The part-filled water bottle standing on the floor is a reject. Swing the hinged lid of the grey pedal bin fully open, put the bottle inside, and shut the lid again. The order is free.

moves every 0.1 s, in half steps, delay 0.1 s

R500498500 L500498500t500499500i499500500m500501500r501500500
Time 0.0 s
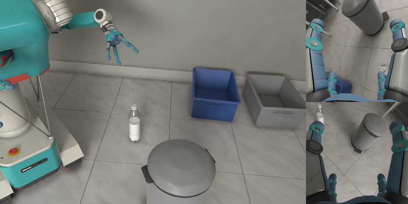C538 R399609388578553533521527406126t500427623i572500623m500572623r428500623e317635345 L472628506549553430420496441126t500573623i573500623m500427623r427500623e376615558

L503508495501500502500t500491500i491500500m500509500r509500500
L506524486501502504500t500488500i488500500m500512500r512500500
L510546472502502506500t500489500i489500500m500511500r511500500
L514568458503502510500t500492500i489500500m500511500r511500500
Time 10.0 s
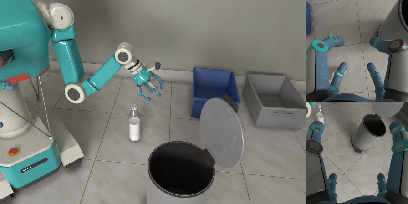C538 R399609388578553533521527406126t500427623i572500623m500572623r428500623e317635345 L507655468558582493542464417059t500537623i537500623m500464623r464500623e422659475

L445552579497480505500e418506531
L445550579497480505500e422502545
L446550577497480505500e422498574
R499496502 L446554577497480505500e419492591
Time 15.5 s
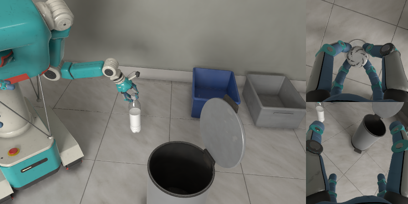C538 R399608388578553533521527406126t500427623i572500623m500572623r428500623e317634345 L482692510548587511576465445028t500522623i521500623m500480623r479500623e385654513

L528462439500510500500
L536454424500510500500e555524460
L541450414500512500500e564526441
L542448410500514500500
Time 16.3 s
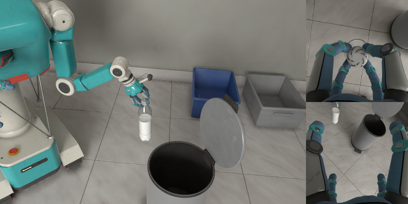C538 R399609388578553533521527406126t500427623i572500623m500572623r428500623e317635345 L498674476549587504566466433028t500522623i521500623m500480623r479500623e408661493

L540446413500514500500
L540446413500514500500
L540438417500514500500e564476422
L534428421500514500500e562468421
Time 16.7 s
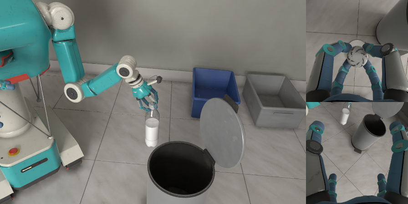C538 R399609388578553533521527406126t500427623i572500623m500572623r428500623e317635345 L507664457548587499559467426028t500522623i521500623m500480623r479500623e422659477

L529416431500514500500e560460423
L527406444500516500500i476499487r523499487e553450413
L520396456500516500500e546440403
L513392467500514500500e541432408
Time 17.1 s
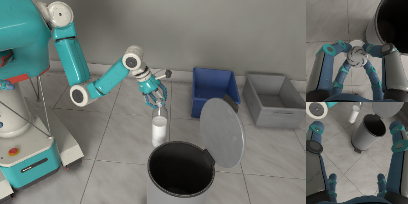C538 R399609388578553533521527406126t500427623i572500623m500572623r428500623e317634345 L514646443547588494550467420028t500522623i521500623m500480623r479500623e435650459

L510386478500514500500e536418405
L509386481500514500500e524400394
L513394467498516501500e520394406
L522406447500518500500e520400429
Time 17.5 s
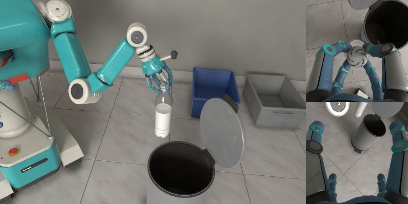C538 R399609388578553533521527406126t500427623i572500623m500572623r428500623e317635345 L516624437546588488542467415028t500522623i521500623m500480623r479500623e442633438

L535432429500516500500e509410441
L540462413500514500500e494416445
L544484403500514500500e490432461
L544498403499514498500e503454482
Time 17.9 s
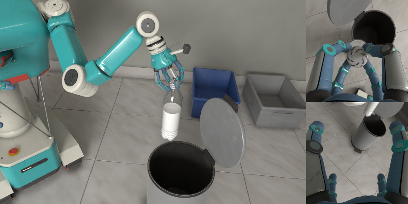C538 R399609388578553533521527406126t500427623i572500623m500572623r428500623e317635345 L524613420543589483532468411028t500522623i521500623m500480623r479500623e444612424

L543522408499512498500e511480497
L539544415499512498500e514494504
L532566432498510499500
L522582454498506499500e508532519
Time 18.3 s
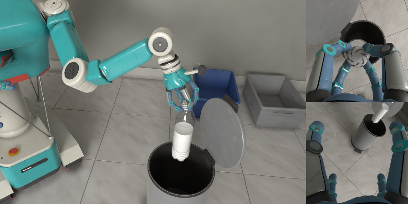C538 R399609388578553533521527406126t500427623i572500623m500572623r428500623e317635345 L533620400541589479523468408028t500522623i521500623m500480623r479500623e446606422

L513600475e503548522
L505606490500500500500
L501606498
L500606500
